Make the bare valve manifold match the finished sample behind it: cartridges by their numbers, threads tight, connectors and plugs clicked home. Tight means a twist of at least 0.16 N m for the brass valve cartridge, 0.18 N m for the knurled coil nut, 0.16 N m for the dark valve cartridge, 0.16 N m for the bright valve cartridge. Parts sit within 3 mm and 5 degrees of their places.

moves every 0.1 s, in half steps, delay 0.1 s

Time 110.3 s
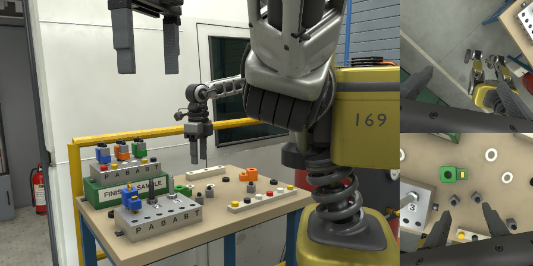C510 R500571498500600500537500593054e565506528 L482503357500600500536500593110e514461294

R594500588501470498500
R594500588501468498500
R595504586500468500500
R594518588500468500500
R594536588501468498500e588520457
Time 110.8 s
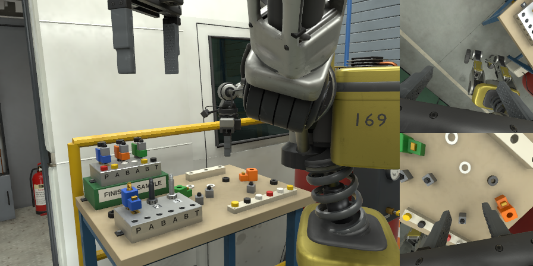C510 R525572522500600499509501600054e597511521 L482503357500600500536500593110e514461294

R591556585501468498500
R584570577501470498500
R563558558501478498500
R537534534502486501500
R514514514
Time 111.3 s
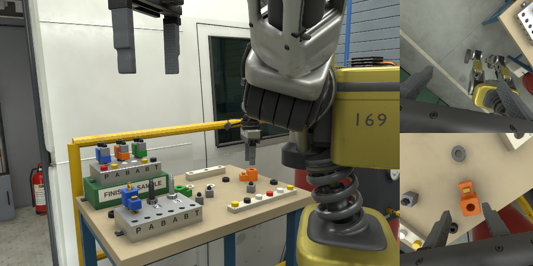C510 R544586539500600500486500599054e609513514 L482503358500600500536500593110e514461294

hold
R500500500
hold
R500502500
R500518500
R500536500498502499500
R498546499
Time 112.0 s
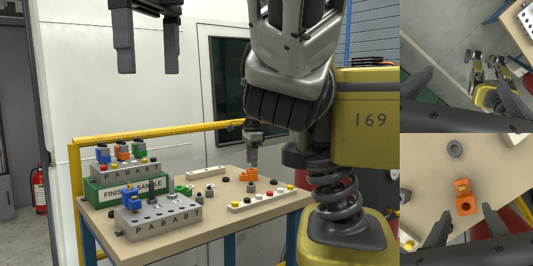C510 R545589540500600500486500599054e608513515 L482503357500600500536500593110e514461294

R500546500
R500532500
R499516502e496506502
R500506500
R500502500
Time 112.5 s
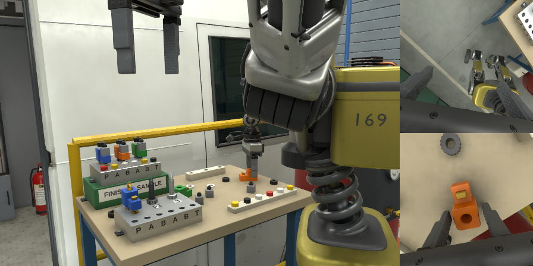C510 R544598540500600500487500599054e606513517 L482503357500600500536500593110e514461294

hold
R498500499500500500460
R500500500500500500460
R500500500500500500461
hold
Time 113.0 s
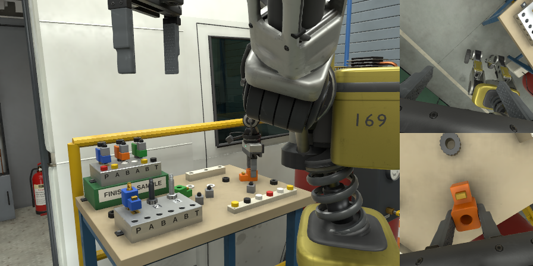C510 R544598540500600500487500599038e606513517 L482503357500600500536500593110e514461294

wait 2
R500488500
R497474498500498500500
R484446488500490500500
R468420469500478500500
R442406444500462500500
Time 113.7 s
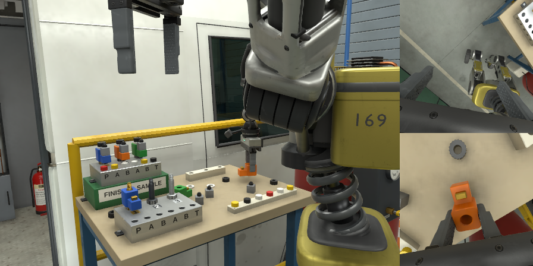C510 R540585535500600500475500597038e607513516 L482502358500600500536500593110e514461294

R422404425500446500500
R411410416500438500500
R409422412500438500500
R409448412500438500500
R409474412500436500500
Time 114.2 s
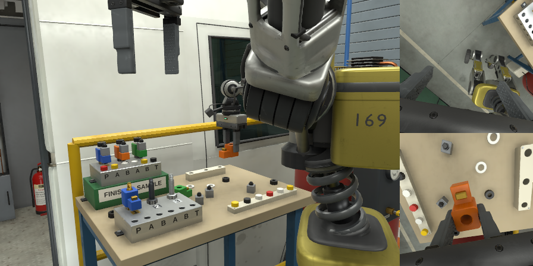C510 R518566515501600501431500572038e590510524 L482503357500600500536500593110e514461294

R409492412499436502500e384474527 Le498500499
R409498412499438502500e379472516
R409498412499438502500e374474504
R409500412498438499500e368480492
R408498414500438500500e373480480
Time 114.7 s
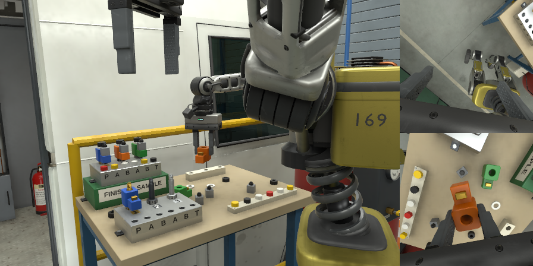C510 R494565491501600501402501521038e556503527 L482503357500600500536500593110e514461294

R409498412499438502500
R409498412499436502500
R409498412499436502500
R412498414499440502500
R419498422499444502500
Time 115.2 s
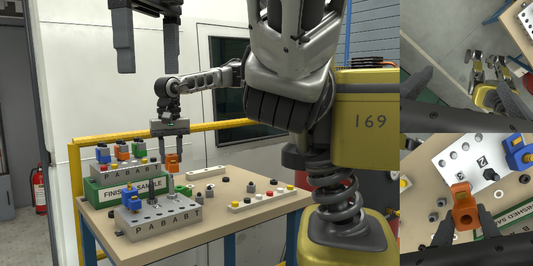C510 R470565467501600500407501464038e524502514 L482502357500600500536500593110e514461294

R440498444500458503500
R465498467502476501500
R484500488500490500500
hold
R500498503
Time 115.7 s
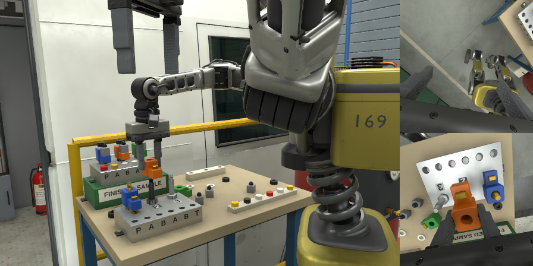C510 R461565458500600500417500444038e514503506 L482503357500600500536500593110e514461294

hold
hold
hold
R500508500 Le497490498
R500518500
R500528500
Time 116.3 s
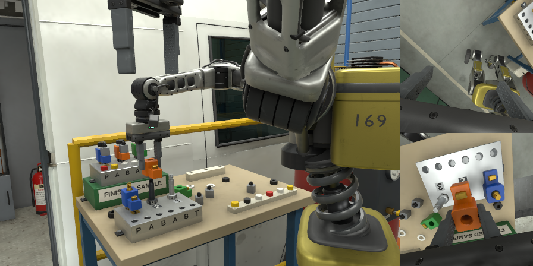C510 R461566459500600500417500444038e514502506 L482502358500600500536500593110e514460294

R502534501
R500538500
R500544500
R500548500
R500544500
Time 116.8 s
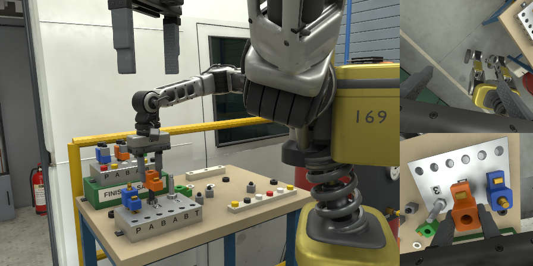C510 R461578459500600500417500444038e513508506 L482503357500600500536500593110e514460294

R500532500
R500520500
R500508500
R500502500
hold
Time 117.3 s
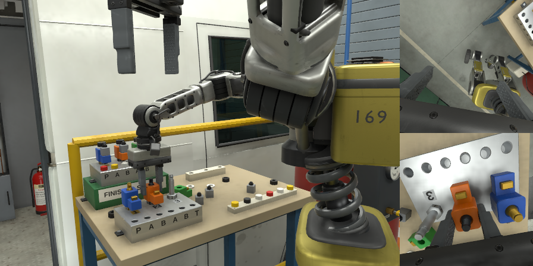C510 R461584459500600500417500444038e513511506 L482503357500600500536500593110e514460294

hold
R500500500500500500510
R500500500500500500508
hold
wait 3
R500488500
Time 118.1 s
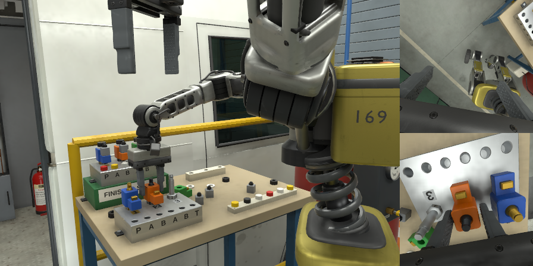C510 R461584459500600500417500444046e513511506 L482503357500600500536500593110e514460294

R500472500
R500456503499502502500
R500452510500508500500
R499466540500534500500
R503488574500564500508
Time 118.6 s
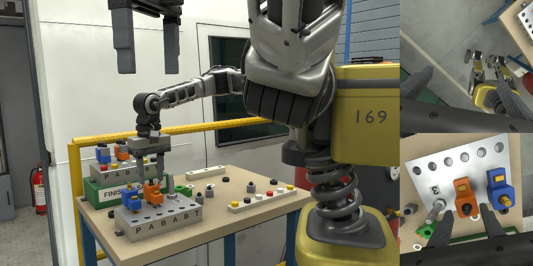C510 R461574462500600500411500454046e515506508 L482503357500600500536500593110e514460294

R518508599500590500500
R534522609500606500500e570502551
R557544602500612500500e581508552
R571558587500606500500
R564552561500578500500
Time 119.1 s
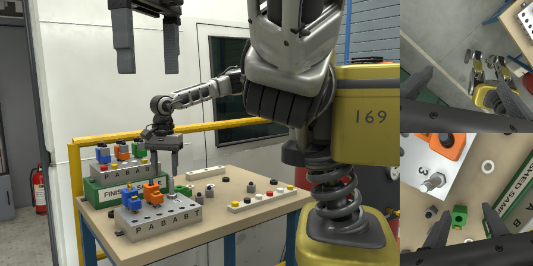C510 R472582488500600500410500544054e534509521 L482503357500600500536500593110e514460294

R544532535500548500500
R520514513500522500500
hold
hold
R500520500501500498500
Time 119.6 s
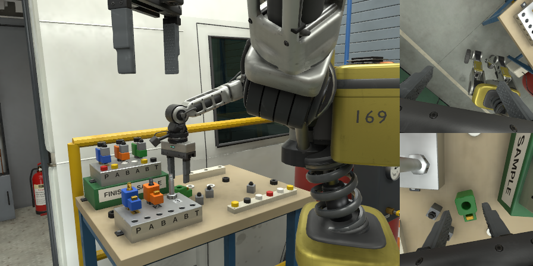C510 R478586493499600500422500563054e540510523 L482503357500600500536500593110e514460294

R500540500
R501548498498502499500
R500544500
R500532500
R498518499
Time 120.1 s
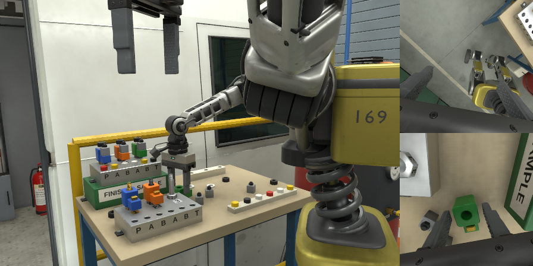C510 R478597493501600500423501564054e538515522 L482503357500600500536500593110e514460294

R498508499
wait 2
R500498500500500500460
R500498500500500500460
R499500502500500500460
hold
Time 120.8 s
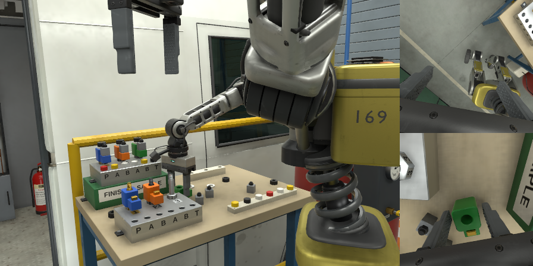C510 R478598493500600500423500564054e538516522 L482503357500600500536500593110e514460294

R500500500
R501500498500500500460
R500500500500500500490
R500500500500500500490
R500500500500500500490
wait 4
R500490500
R500474497502504501500
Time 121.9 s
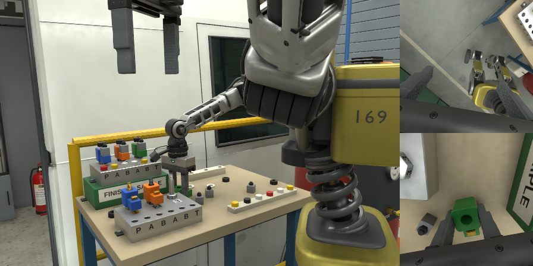C510 R478598493501600500423501563038e538515522 L482503357500600500536500593110e514460294

R497444488502524501500
R496418476500550500500e500464503
R495406465500576500500e493460499
R493406454500594500500e487462494
R493412448500602500500e479464491
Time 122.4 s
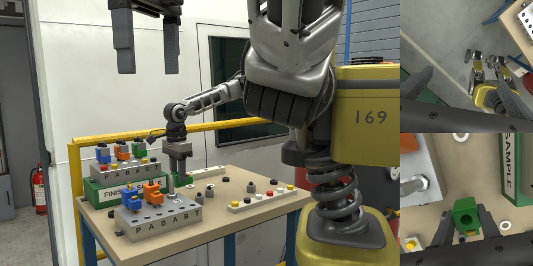C510 R477580487500600500457500590038e537507522 L482503357500600500536500593110e514460294

R493422451500606500500e474470487
R493448451498606499500e471480485
R493474451498606499500e470486483
R493490451500604500500e470492483
R494496457500596500500e472492483
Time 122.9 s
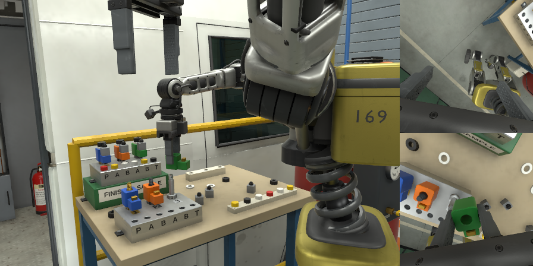C510 R475565474500600500550500587038e530502518 L482503357500600500536500593110e514460294

R495500468500570500500
R498500480500542500500
R499498492500518500500
hold
hold
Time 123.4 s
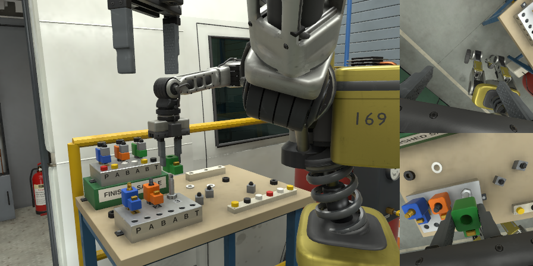C510 R474565468500600500583500556038e527501516 L482502357500600500536500593110e514461294

R502508501
R502518501500502500500
R500526500
R499532502
R500540500
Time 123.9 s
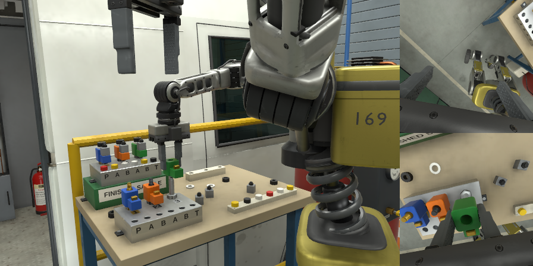C510 R474570468500600500583500555038e526504516 L482503357500600500536500593110e514461294

R500546500
R500546500
R500542500
R500532500
R500520500
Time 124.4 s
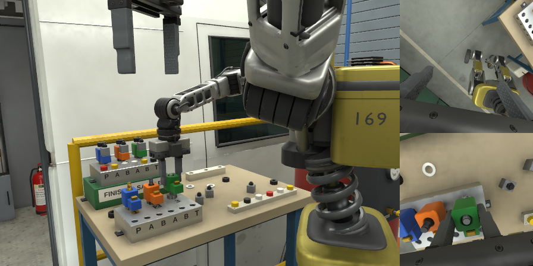C510 R474582468500600500583500555038e525509516 L482503357500600500536500593110e514461294

R500508500
hold
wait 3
R503500500
hold
hold
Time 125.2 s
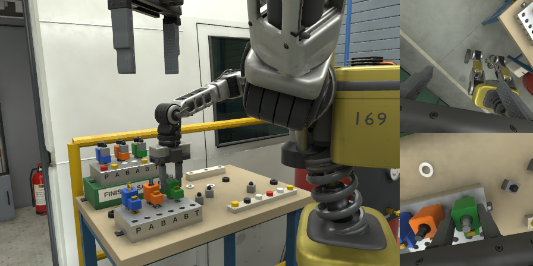C510 R474584468500600500583500555038e525510516 L482503357500600500536500593110e514461294

hold
R500502500500500500510
R500502500500500500508
hold
R500500500
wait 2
R500488500
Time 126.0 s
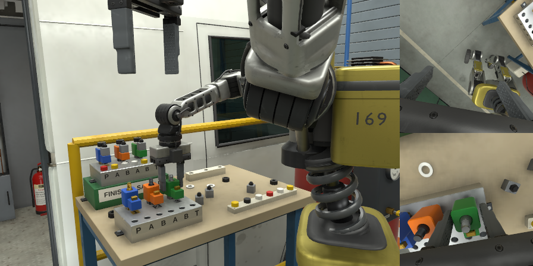C510 R474584468500600500583500555046e525510516 L482503357500600500536500593110e514461294

R500474500
R500452500
R496438502498502499500
R475448508498516499500
R449472516500534500500e477484484
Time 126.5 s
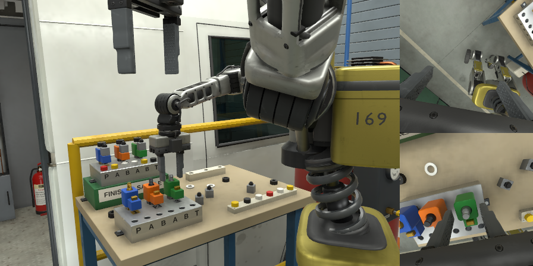C510 R474573468500600499584500554046e526505516 L482503357500600500536500593110e514461294

R417500524500556500500e455498469
R397522530500570500500e444512458
R409552527500562500500
R433572520500544500500
R463580511502524501500
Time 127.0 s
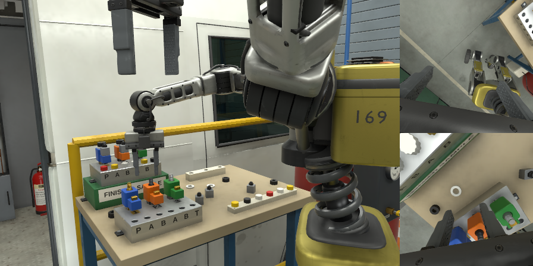C510 R452578474501600499600499506046e514510506 L482503357500600500536500593110e514460294

R488580503502510501500
R500560500
R502534501
R500514500
hold
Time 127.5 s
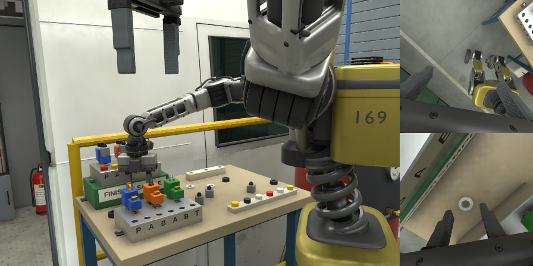C510 R449593475500600500600500498046e512517504 L482502357500600500536500593110e514460294

hold
R500500500
R500502500
R498514499
R498528499
R498536499
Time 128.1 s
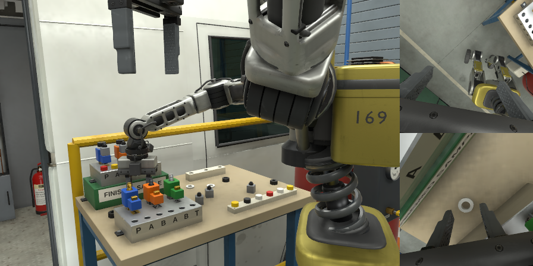C510 R449596475500600500600500498046e511518503 L482503357500600500536500593110e514460294

R498536499
R498524499
R500514500
hold
hold
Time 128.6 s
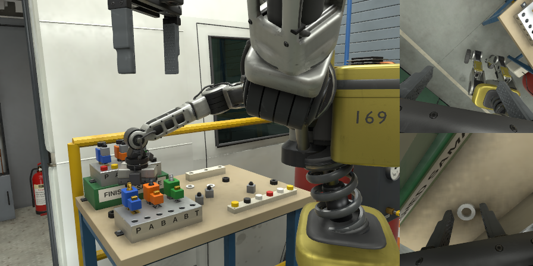C510 R449602475500600500600500498046e510521501 L482503357500600500536500593110e514460294

R500500500500500500460
R500500500500500500460
R500500500500500500471
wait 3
R500486500
R500470500
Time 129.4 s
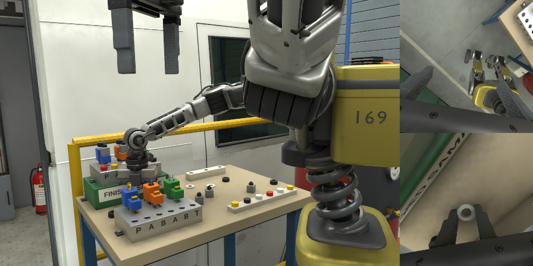C510 R449602475500600500600500499029e511521502 L482503357500600500536500593110e514460294

R500440500
R501416496
R498400473
R498400445
R498412409
